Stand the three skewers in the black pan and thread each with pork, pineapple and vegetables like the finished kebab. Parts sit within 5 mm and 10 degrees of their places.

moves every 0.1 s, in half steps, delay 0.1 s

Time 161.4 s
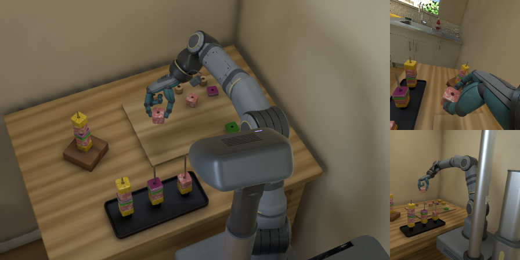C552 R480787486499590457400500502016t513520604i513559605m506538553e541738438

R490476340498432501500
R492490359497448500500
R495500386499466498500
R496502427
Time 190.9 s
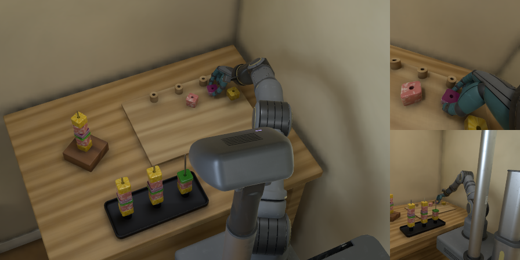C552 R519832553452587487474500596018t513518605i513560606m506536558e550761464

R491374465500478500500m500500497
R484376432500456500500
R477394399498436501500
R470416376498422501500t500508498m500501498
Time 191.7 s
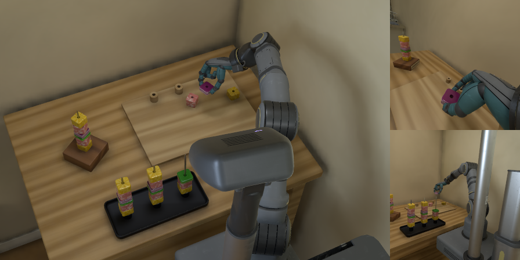C552 R513801524468587463424500565019t513517604i513559605m506537553e550747451

R462444354497412500500
R460446352497412500500
R459446351497412500500
R460450349498412501500
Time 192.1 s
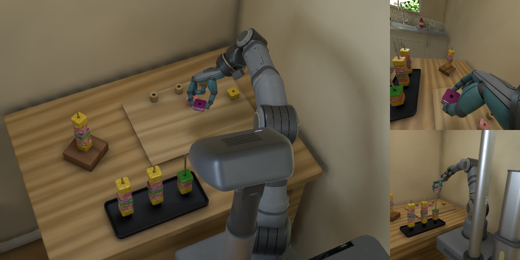C552 R507792500489587452402500522019t513517604i513559605m506537553e548741444

R461458347498414501500
R461470344498416501500
R463484352499430498500
R469496371499450498500
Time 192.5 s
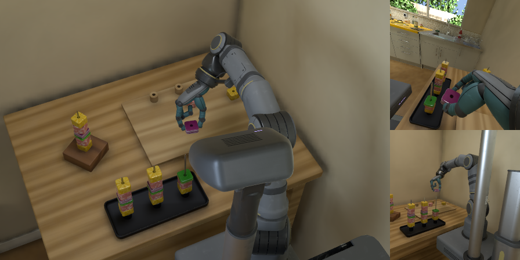C552 R501786475512587452403500475019t513517604i513559605m506537553e545736435

R477502406497470500500
R487504445498486501500
hold
hold
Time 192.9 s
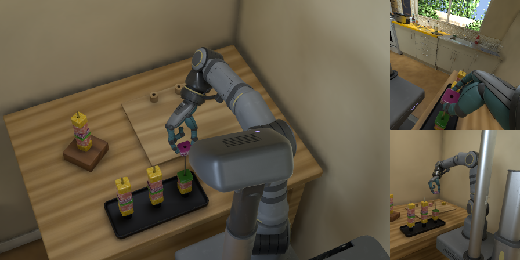C552 R498786460521587455409500458019t513517604i513559605m506537553e543733425

hold
hold
R503508500
R503516500
R503524500
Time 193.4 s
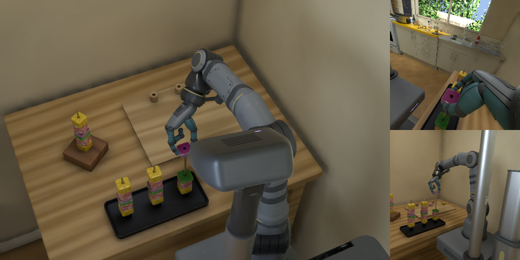C552 R498786460521587455409500458019t513517604i513559605m506537553e543733425

R503528500
R501532502
R501538502
R501554502
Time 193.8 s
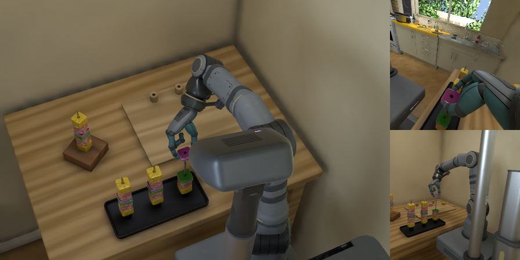C552 R498791460521587454409500458019t513517604i513559605m506537553e543733425

R500574500
R500586500
R500590500
R501576502t501508499m500501499
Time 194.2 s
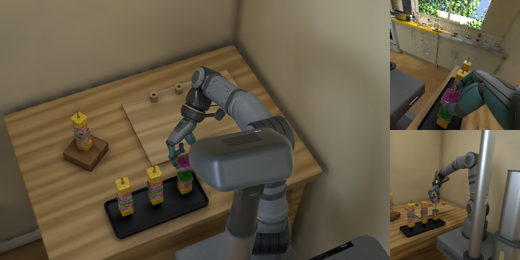C552 R498803460521586454409500458019t513517604i513559605m506537553e543734429

R501558502
R501534502
R500516500
hold
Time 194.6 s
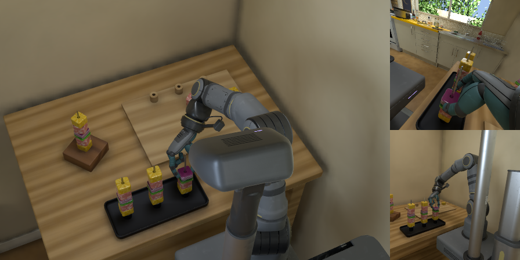C552 R498812460521587454409500458019t513517604i513559605m506538552e542736433

hold
hold
R501500502t501507499i500494499
Rt500502500i500498500
Rt500499500i500501500
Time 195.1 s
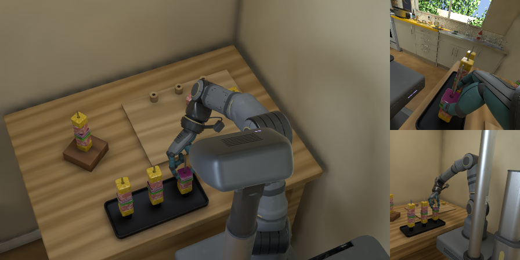C552 R498813460521587455409500458019t513517604i513560605m506538552e542736433

R500498506t500499500
R490492525500504500500t500498500i500502500
R482488550500508500500t500498500i500502500
R480490588503522500500t500497500i500503500
